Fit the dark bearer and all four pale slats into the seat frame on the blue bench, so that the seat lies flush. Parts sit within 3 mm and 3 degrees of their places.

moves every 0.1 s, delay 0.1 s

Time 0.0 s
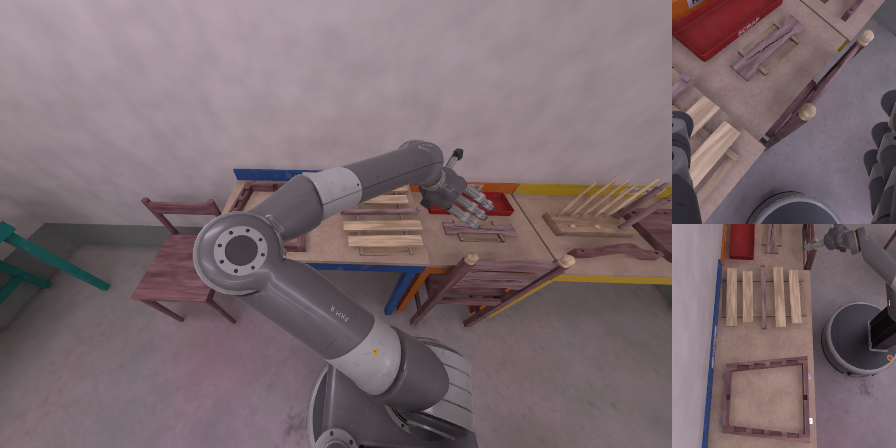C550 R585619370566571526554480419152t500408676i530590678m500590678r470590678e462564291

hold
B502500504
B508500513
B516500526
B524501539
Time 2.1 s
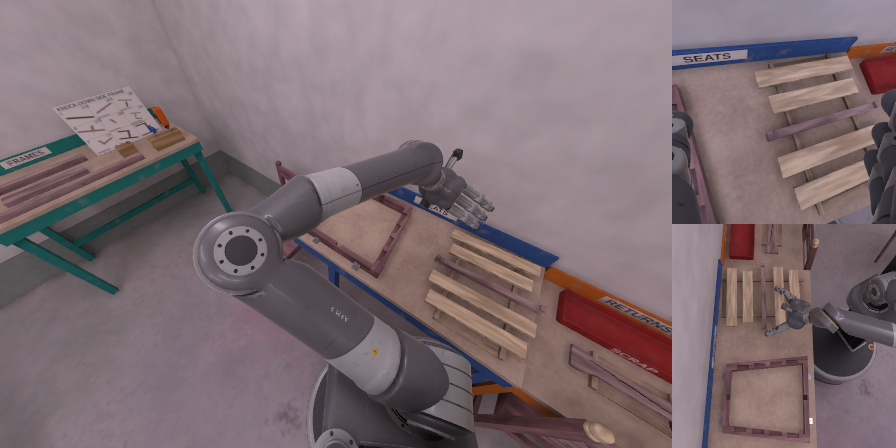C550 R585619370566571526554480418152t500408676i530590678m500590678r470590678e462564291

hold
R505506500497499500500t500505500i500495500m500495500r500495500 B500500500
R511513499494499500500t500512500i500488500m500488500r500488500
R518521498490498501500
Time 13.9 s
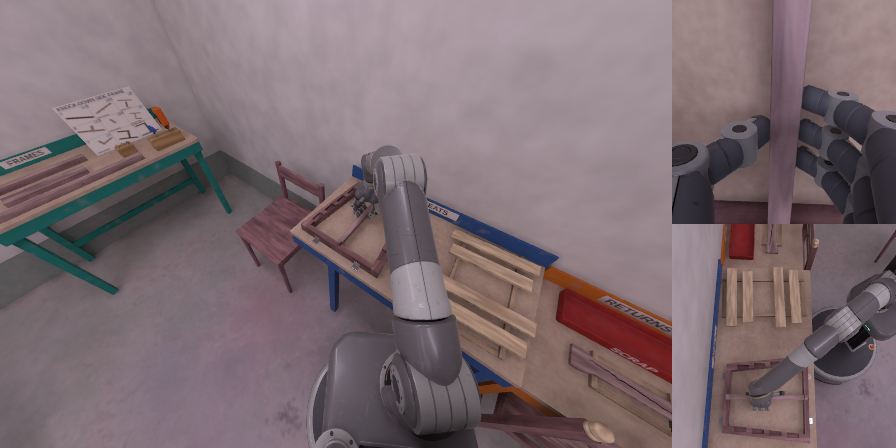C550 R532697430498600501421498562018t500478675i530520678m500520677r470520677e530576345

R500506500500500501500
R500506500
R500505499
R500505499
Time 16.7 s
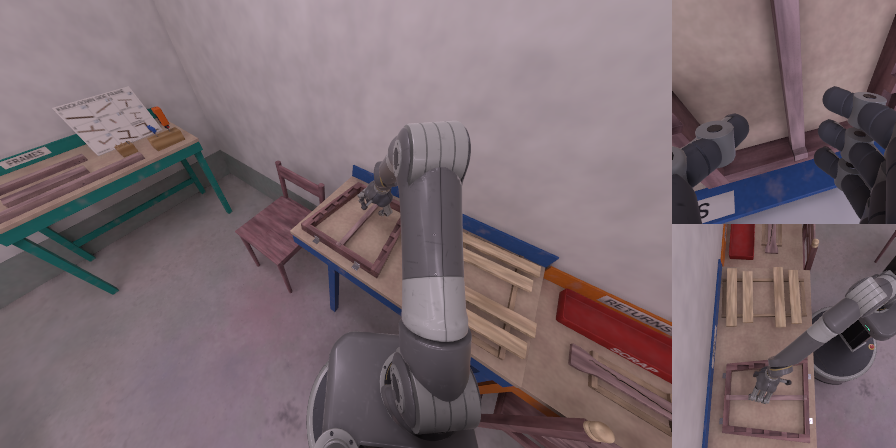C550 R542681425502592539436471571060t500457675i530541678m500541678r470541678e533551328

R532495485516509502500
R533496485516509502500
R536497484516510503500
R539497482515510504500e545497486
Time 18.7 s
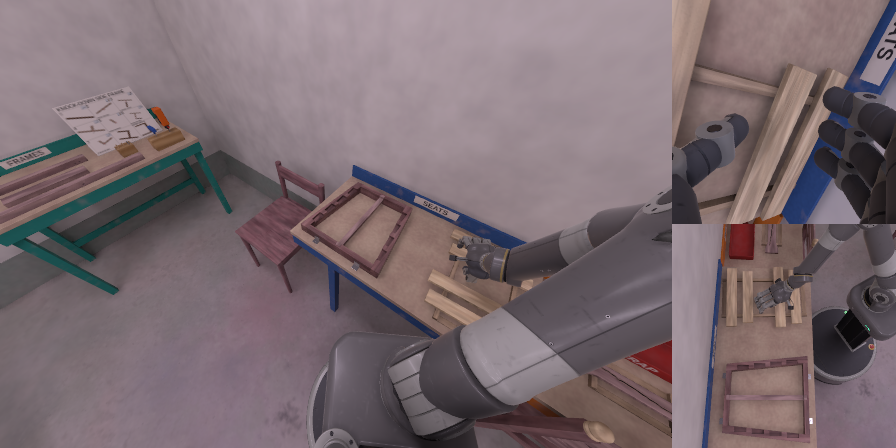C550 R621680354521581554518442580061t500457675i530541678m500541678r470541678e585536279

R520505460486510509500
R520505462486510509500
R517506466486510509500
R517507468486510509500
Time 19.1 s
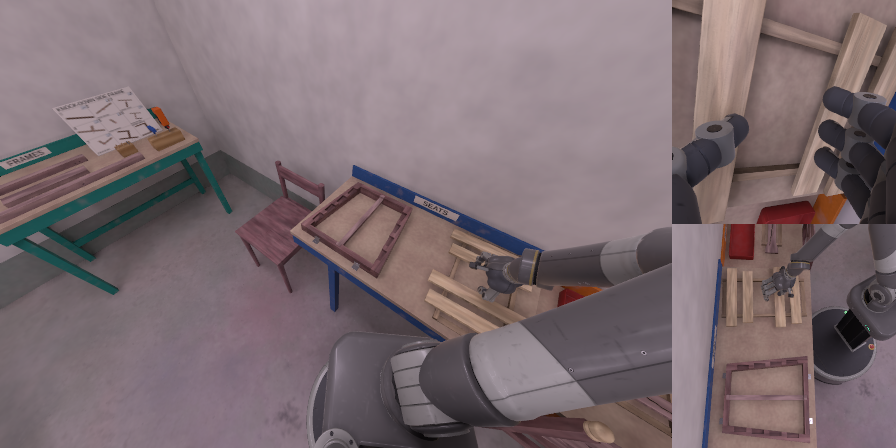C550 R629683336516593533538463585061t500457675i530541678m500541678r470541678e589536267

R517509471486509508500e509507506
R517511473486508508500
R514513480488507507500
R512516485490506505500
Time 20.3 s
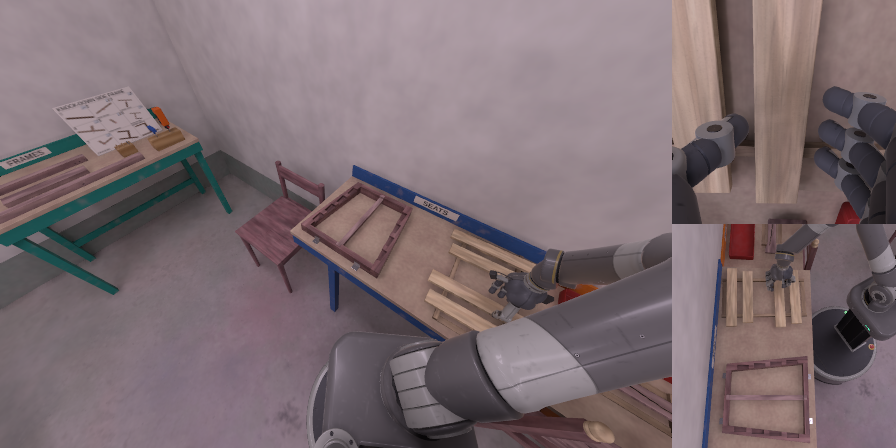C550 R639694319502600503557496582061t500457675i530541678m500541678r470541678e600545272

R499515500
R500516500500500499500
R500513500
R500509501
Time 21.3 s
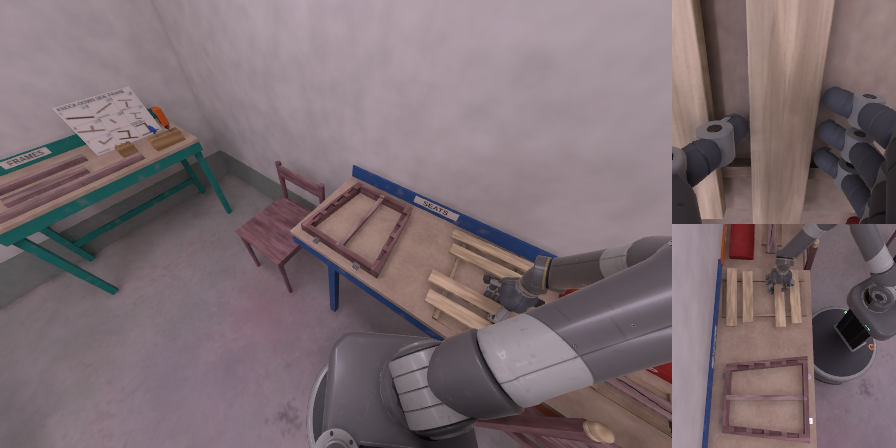C550 R639703319503600503558496582061t500457675i530541678m500541678r470541678e604550276

Rt500514497i500493499m500494499r500493499
Rt500522494i500489498m500490498r500490498
Rt500523493i500488497m500488497r500488497
Rt500524493i500485497m500485497r500485497
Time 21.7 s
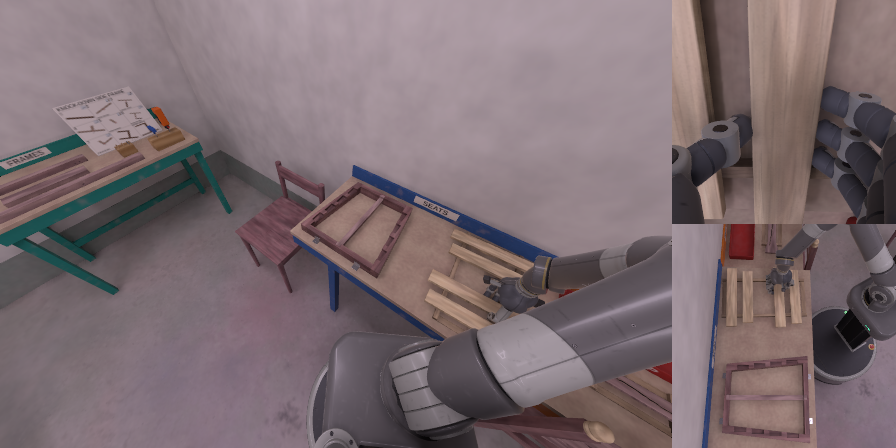C550 R639703319503600503557496582051t500463675i530537678m500537678r470537678e604550276

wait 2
R499490500
R499480500
R496469502
R490462506501501500500
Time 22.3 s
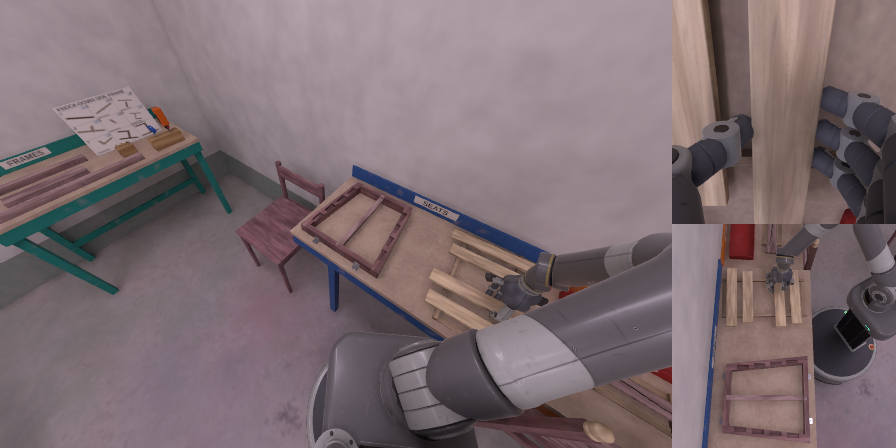C550 R639697319503600503558496582050t500463675i530536678m500536678r470536678e602547275

R476469514
R462482522501500500500e478485504
R455492527501500500500e481490511
R454497528502501500500
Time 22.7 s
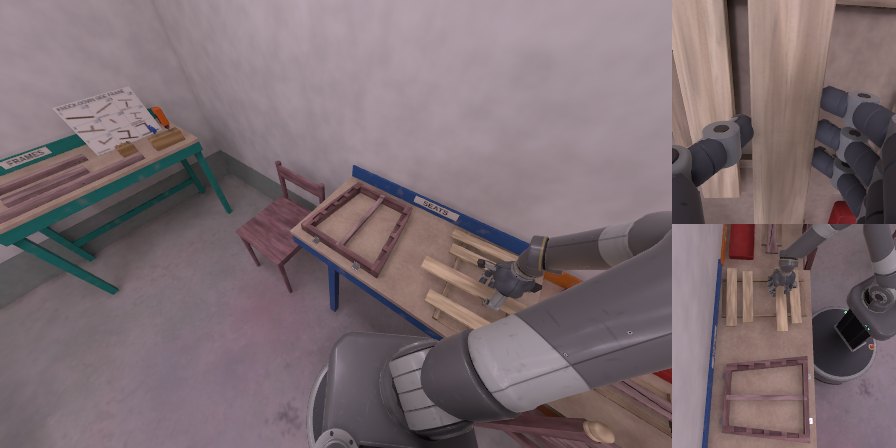C550 R626685326504600504558494581050t500463675i530536678m500536678r470536678e591538273

R454500528
R454500527
R454500527502500501500
R454500527502500500500
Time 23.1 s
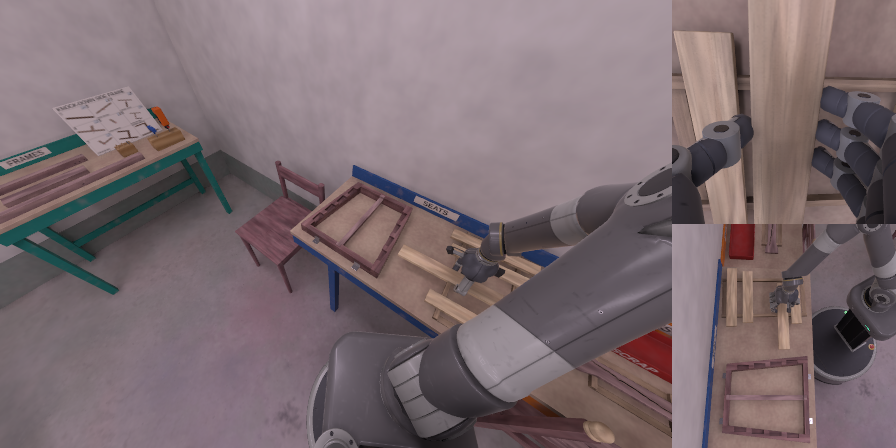C550 R606685339504600506559493581050t500463675i530536678m500536678r470536678e582535282

R453499528502500500500
R453499528
R454500527501501500500
R454500527502501500500
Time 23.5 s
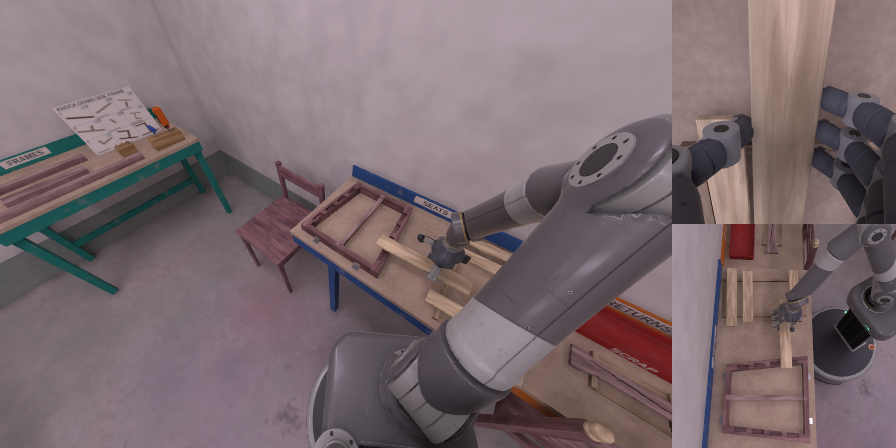C550 R585685351505600508559491580050t500463675i530536678m500536678r470536678e573534292

R453499528e482502518
R454499527502500501500e483503518
R454500527502500501500e480504519
R454500528502500500500e479505519
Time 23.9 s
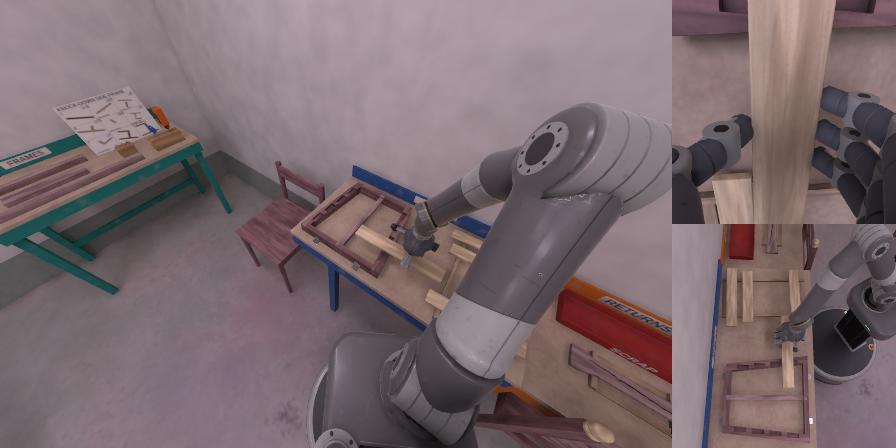C550 R565686364505599510560489579050t500463675i530536678m500536678r470536678e563534301

R453499527502500500500e478506519
R454499527502501500500e478507518
R454499527502501500500e478508518
R453499528502500500500e478509518
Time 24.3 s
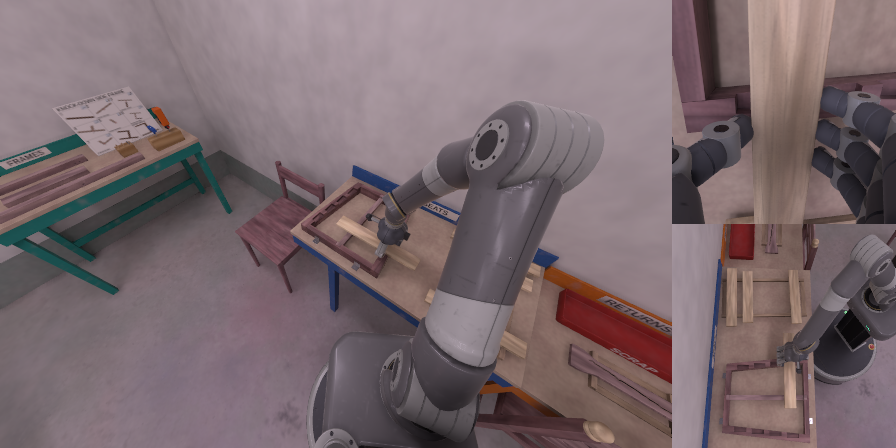C550 R544686376507599512561487578050t500463675i530536678m500536678r470536678e553537310

R455499527502500500500e478510518
R457500526e479511517
R464505521502500500500e482513517
R472510516
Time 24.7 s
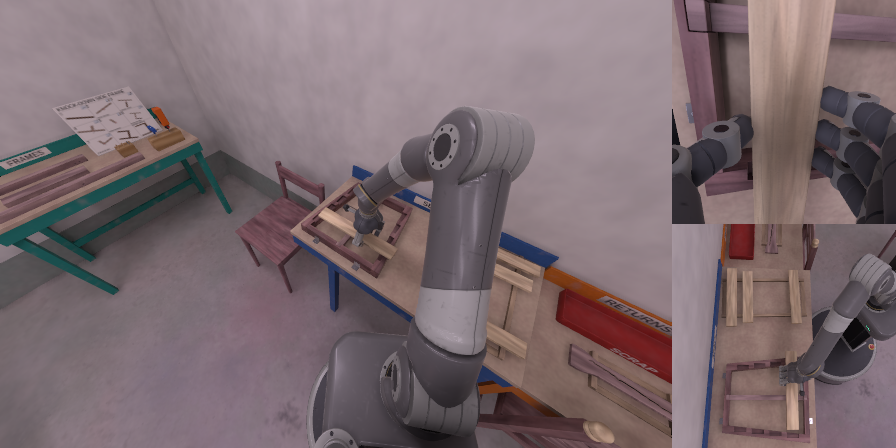C550 R525686388507599513561485578050t500463675i530536678m500536678r470536678e543542318

R484512510
R494512504
R499507500
R500501500
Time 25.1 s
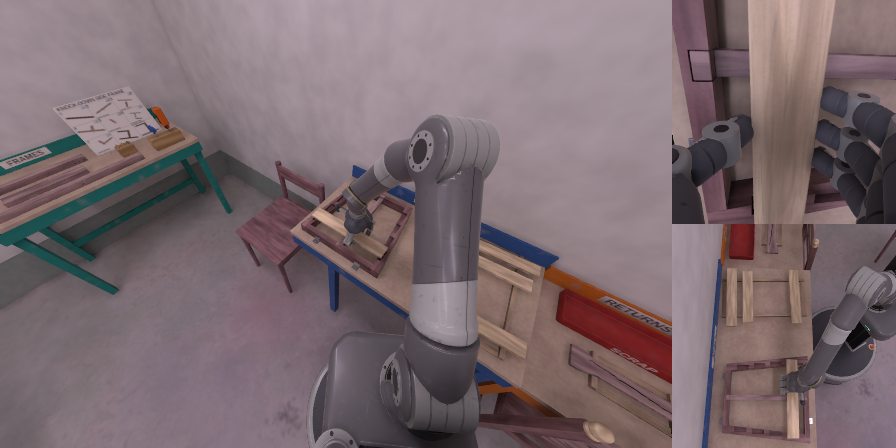C550 R518692392507599514561484578050t500463675i530536678m500536678r470536678e538547324

hold
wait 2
R500502499501501500500
R499504500
R499505500501500501500
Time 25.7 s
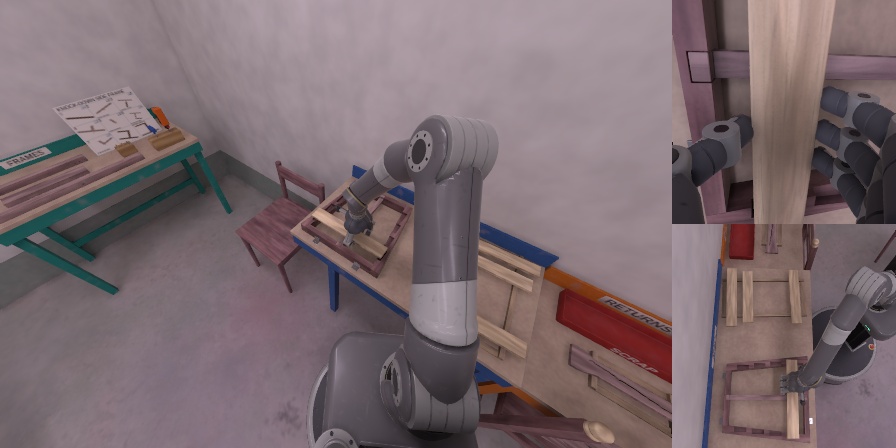C550 R518692392508599515561484577050t500463675i530536678m500536678r470536678e538547325

R500504500
R503503498
R503501498500500499500
R501501499
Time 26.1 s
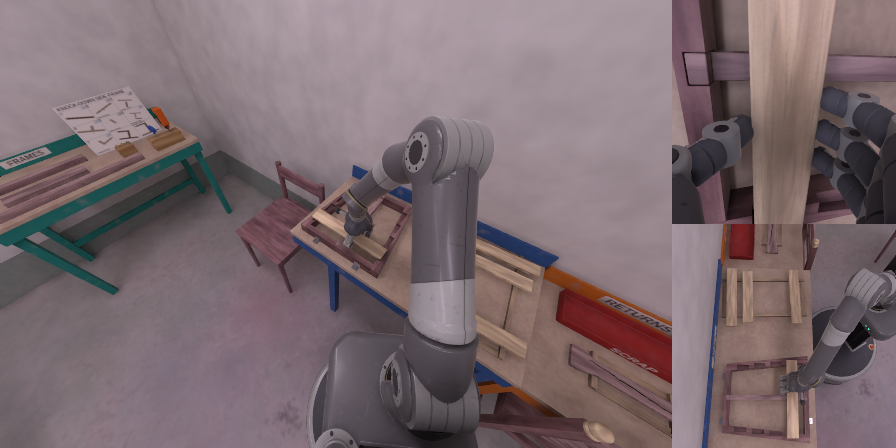C550 R519694392507599515561484577050t500463675i530536678m500536678r470536678e537548325

R500502499499500498500
R499502499498500499500
R499501498497500501500
R500502499496500504500
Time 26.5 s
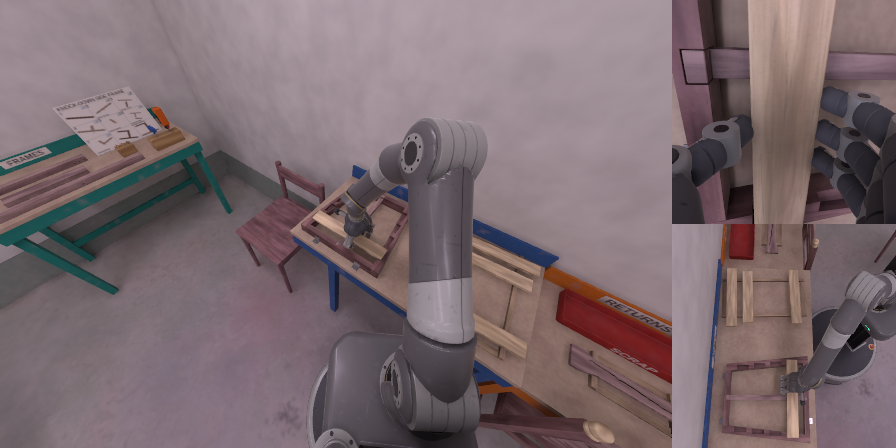C550 R519695391509599513561484578050t500463675i530536678m500536678r470536678e536549326

R501504500494500506500
R501505501493500505500
R501505501496500503500
R500505501
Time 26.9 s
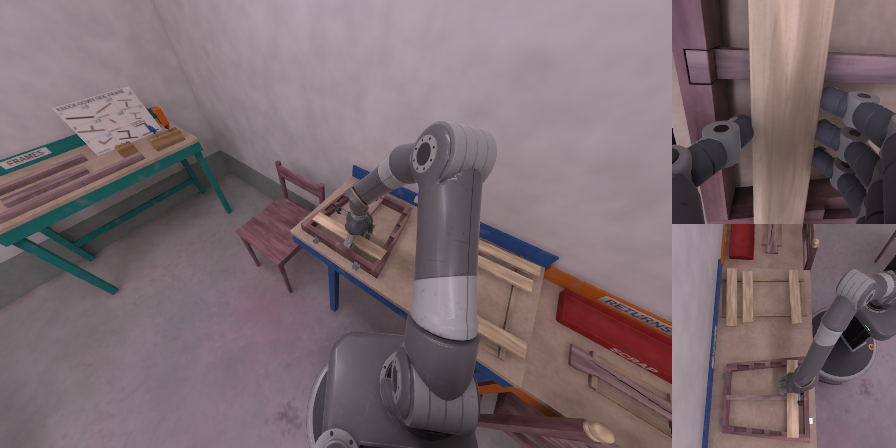C550 R518697391503600505562494579050t500463675i530536678m500536678r470536678e543553329

R500503501
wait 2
Rt500522494m500487498r500487498
Rt500511498i500493499m500494499r500494499
Rt500499500i500501500m500501500r500500501
Rt500498500i500502500m500502500r500502500
Rt500498500i500503500m500502500r500502500
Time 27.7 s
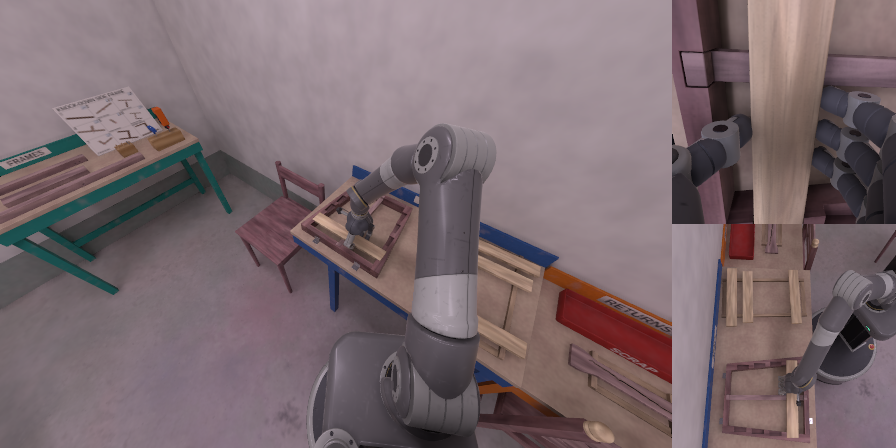C550 R519698392502600504562495579052t500462675i530537678m500537678r470537678e544554331

hold
R500500500i500501500m500501500
R500498500
R500491500
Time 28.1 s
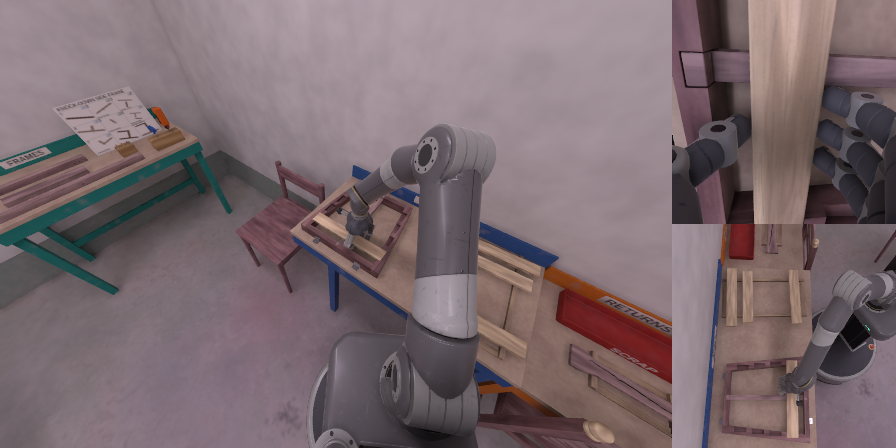C550 R519698392502600504562495579055t500460675i530539678m500539678r470539678e544554331

R501482500501500500500
R505473501505500504500
R510469502509500507500t500499500
R522473503513500508500r500501500
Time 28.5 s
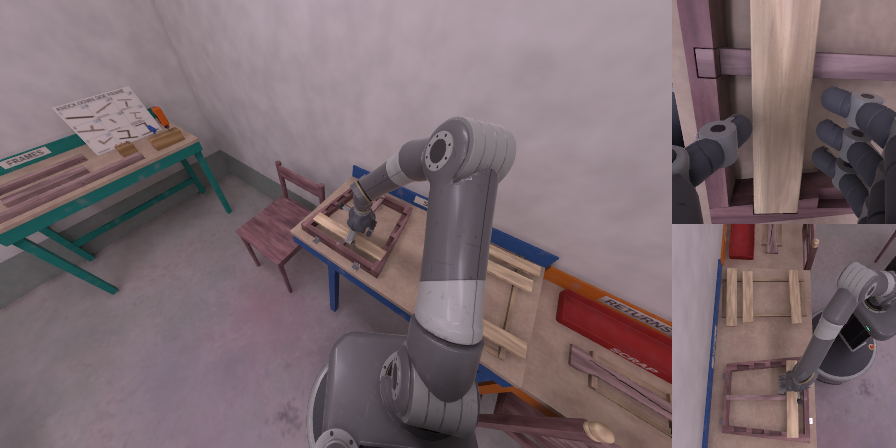C550 R520689392499600510562493578056t500460675i530539678m500539678r470539678e546549326

R530481505515500509500t500498500
R536488506516500508500
R539493508517500506500
R539495509518501503500t500499501
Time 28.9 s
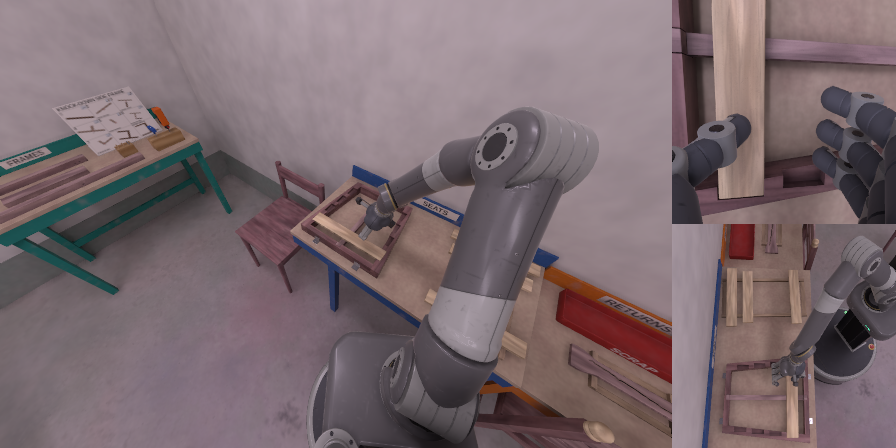C550 R533681395488594532563482576057t500459675i530539678m500539678r470539678e558541313

R541496509518502501500
R542496510518502499500
R544497510518502497500
R545497510517503495500
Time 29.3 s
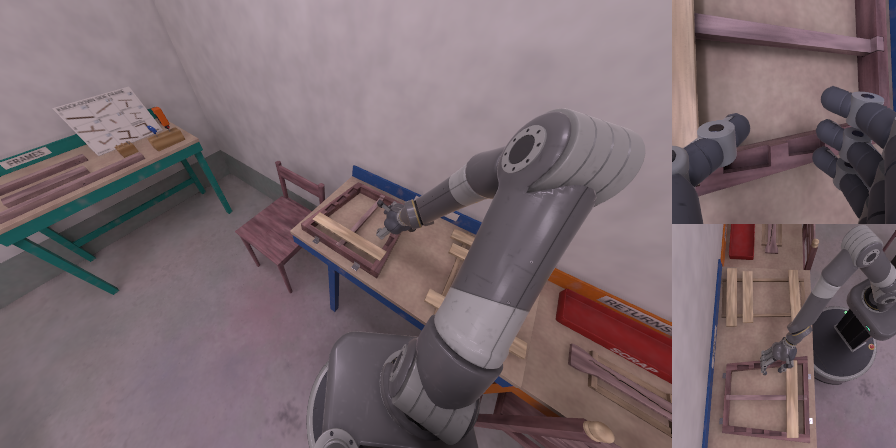C550 R552679400488581557564463567058t500458676i530539678m500539678r470539678e564539308

R547497509516504493500e493505510
R549498508515504490500e494507513
R549498507513505488500
R551499505511506487500
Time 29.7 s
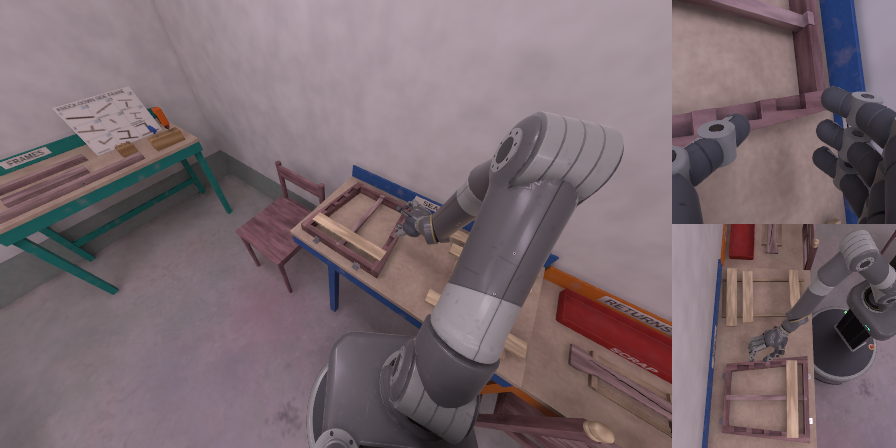C550 R573678404501567575562441552058t500458676i530539678m500539678r470539678e564541311

R551500503509506487500
R551501500506506486500
R551500498503506486500
R550500495500507486500
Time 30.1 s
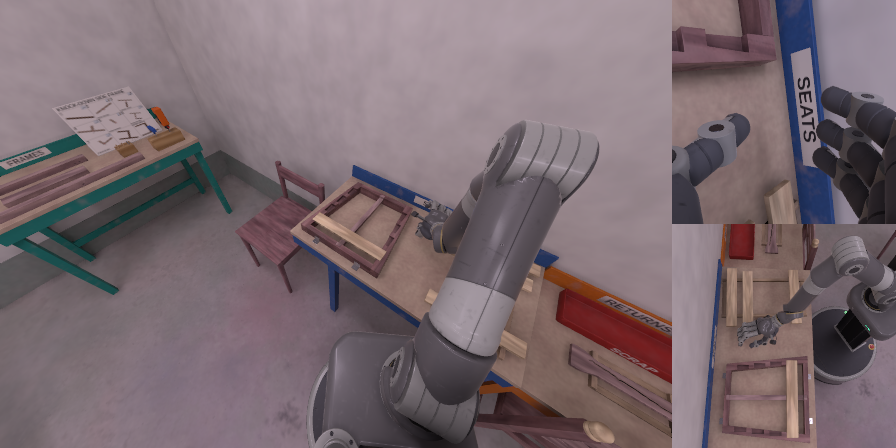C550 R596677404520556581552424540058t500458676i530539678m500539678r470539678e566546317

R550501492497507486500
R549502489494507487500
R548501486492506489500
R547502483489506491500
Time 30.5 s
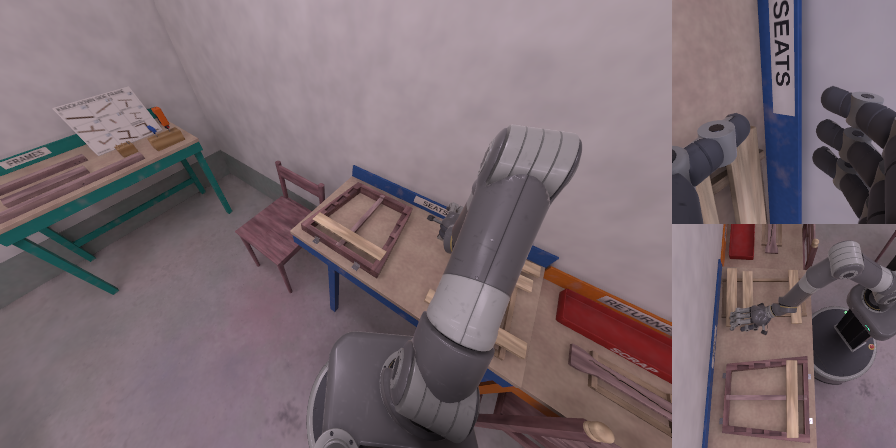C550 R619678400538555575540418540058t500458676i530539678m500539678r470539678e566549320

R547503481486506493500
R544503479484505496500
R542503477483504499500
R540504477482504502500
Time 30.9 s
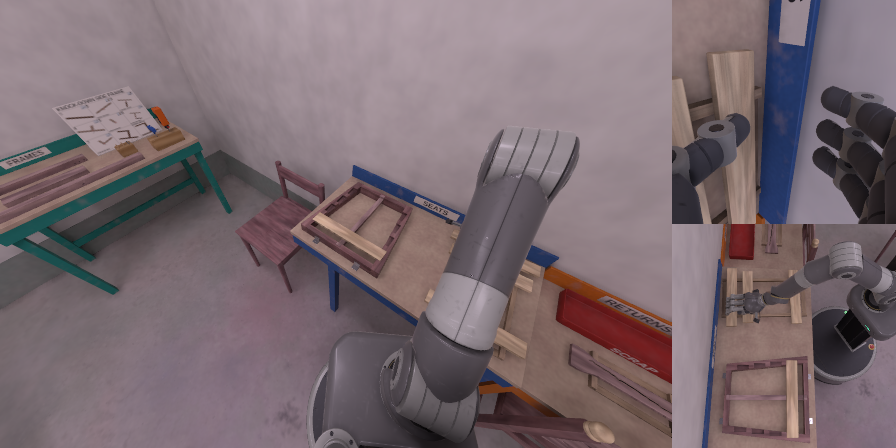C550 R640679390548565559536425555058t500458676i530539678m500539678r470539678e566549320

R536505479482503505500
R531505482485502507500
R528504483487501507500
R526504485488501508500
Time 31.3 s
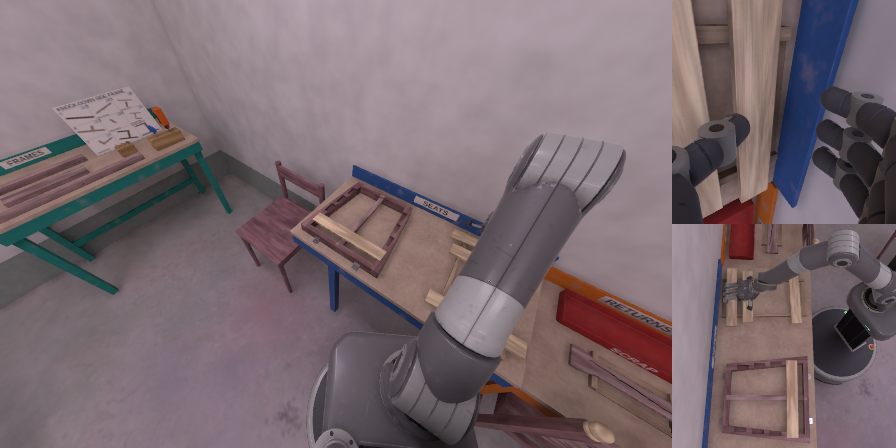C550 R654682381544581539544443570058t500458676i530539678m500539678r470539678e575549314

R525505487490501510500
R526506487490500512500e541517478
R528508487491500513500e540524483
R527511489492500514500
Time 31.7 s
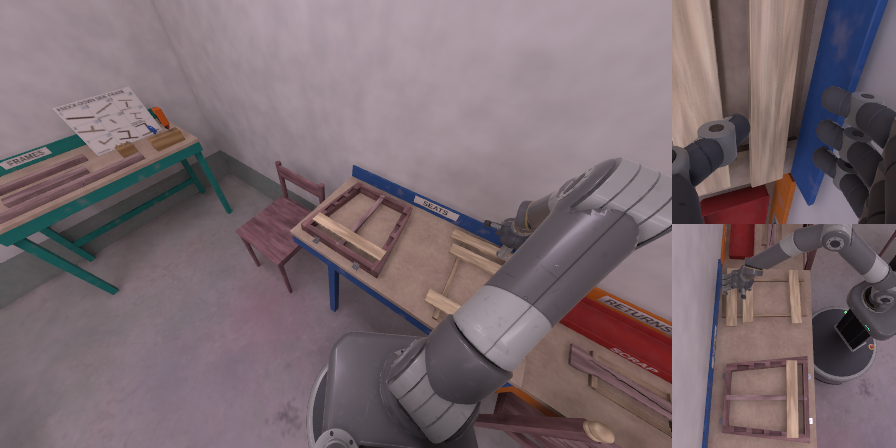C550 R666684375530592525551463577058t500458676i530539678m500539678r470539678e593554305

R525514491493500513500
R519516494496500511500
R510516497498500507500
R504513498499500503500
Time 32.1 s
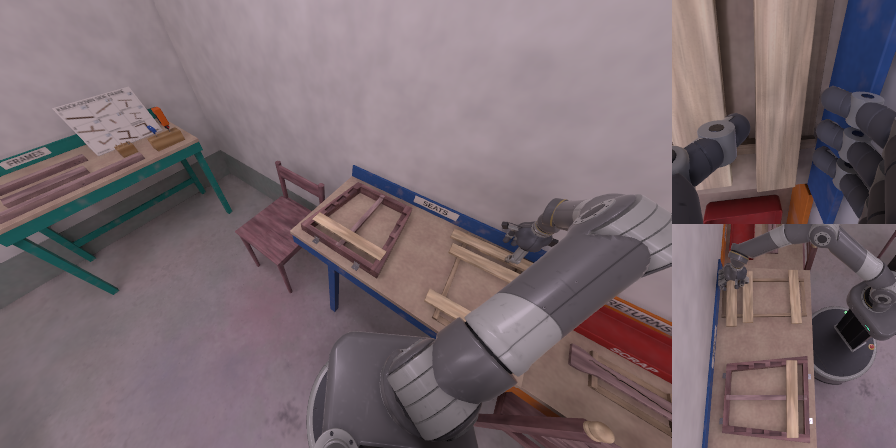C550 R675691371513598516556479580058t500458676i530539678m500539678r470539678e607568301

R501508499
hold
R500500500
hold
R500501500
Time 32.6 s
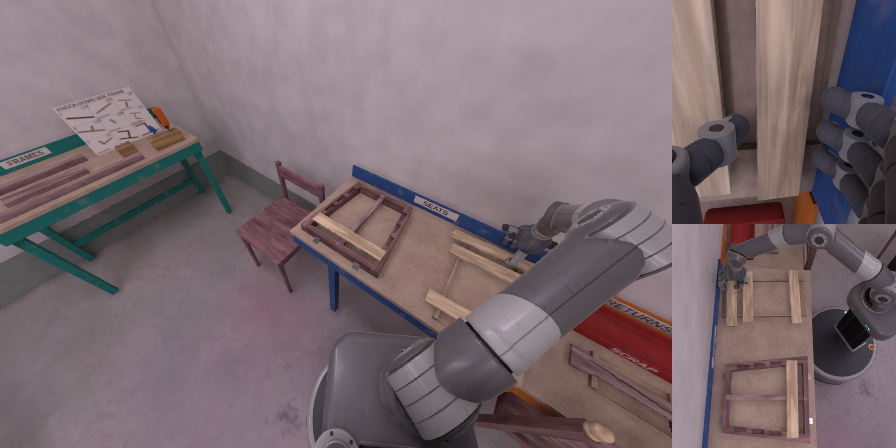C550 R676694371511598516557481580058t500458676i530539678m500539678r470539678e610572301

R501505501
R503509502
R503513503
R502514502
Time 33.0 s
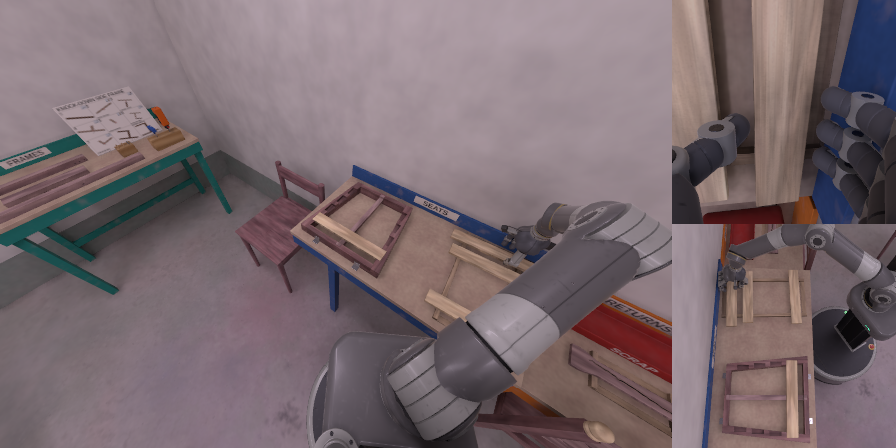C550 R677697371511598516557481580058t500458676i530539678m500539678r470539678e611574302

R500513500
R500508500
R499504499500501500500
R498501498500502500500
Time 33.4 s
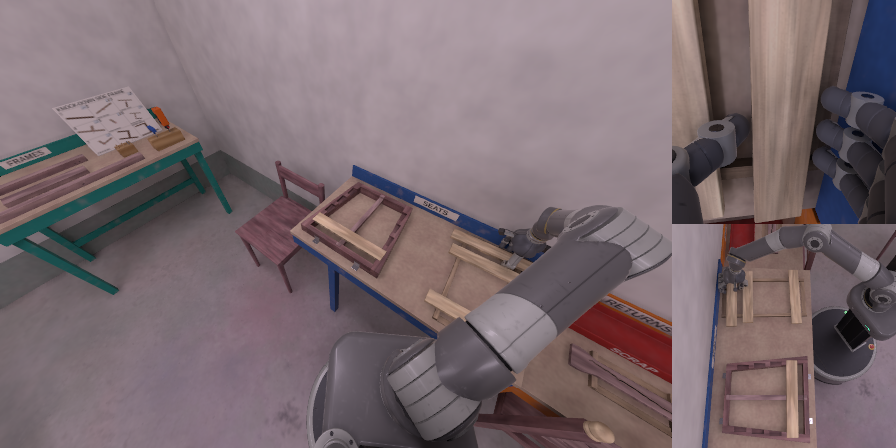C550 R677701372511598516557481580058t500458676i530539678m500539678r470539678e612577303

R497500497500503500500
R496500495500504500500
R495500495500505500500
R495500495500505500500
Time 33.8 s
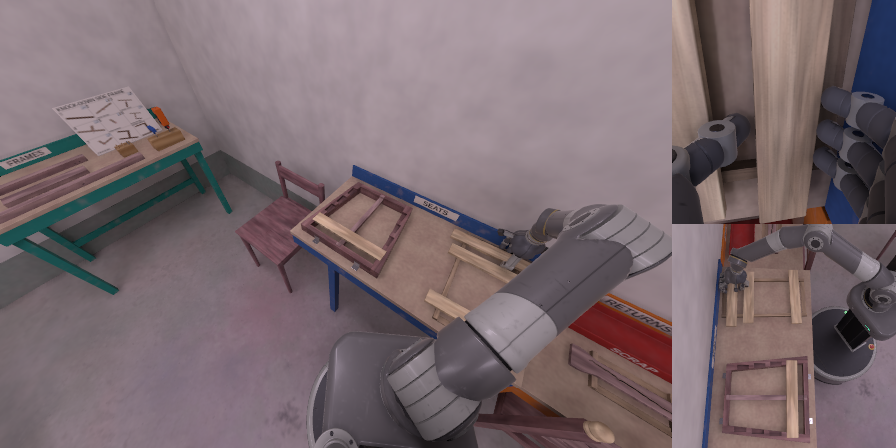C550 R676702370512598515560481577058t500458676i530539678m500539678r470540678e611576303

R496500495500504500500t500500499
R497500497500503500500
hold
R499500500t500499500
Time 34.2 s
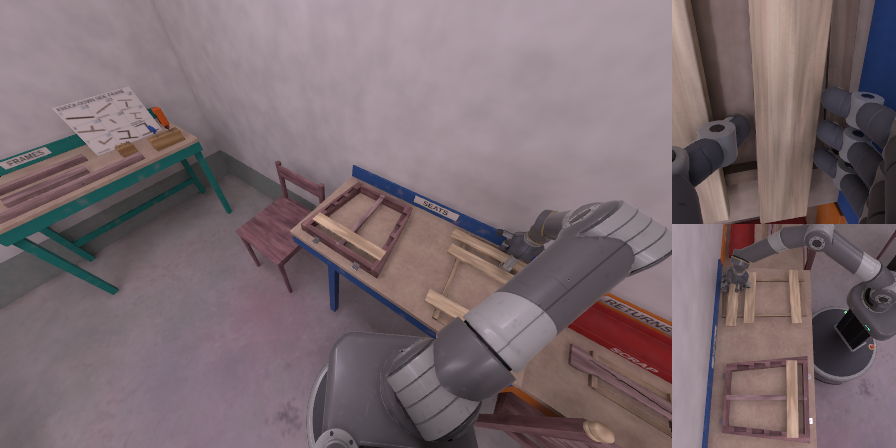C550 R674702368513598514565481573057t500459675i530539678m500539678r470540678e610574303

hold
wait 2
R501500501498500502500t500498500i500502499m500502500r500501500
R502499502495499504500i500502500
R502500503494498505500
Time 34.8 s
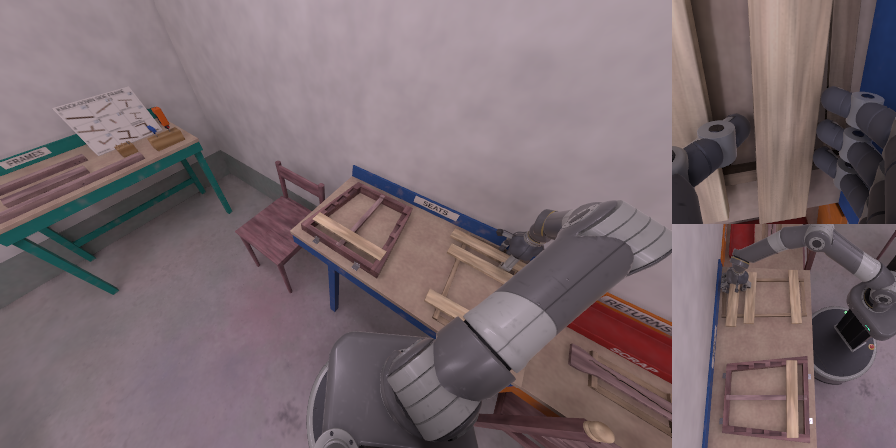C550 R674701369512598513565482574058t500458675i530540678m500540678r470540678e610574304

R502501503494498505500r500501500
R501502502495499504500
R501503501496499503500
hold
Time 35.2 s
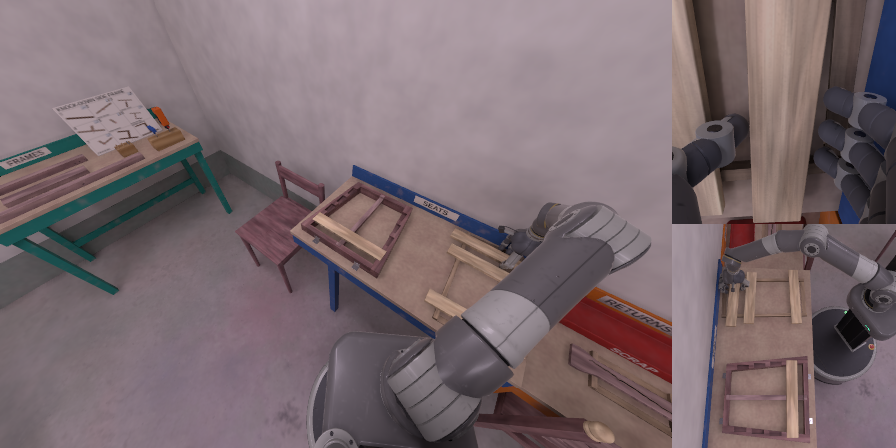C550 R675702369505600506564492576061t500457675i530541678m500541678r470541678e611581308

R501500500499500501500
hold
Rt500504500i500496500m500496500r500496500
Rt500507500i500494500m500494500r500494500
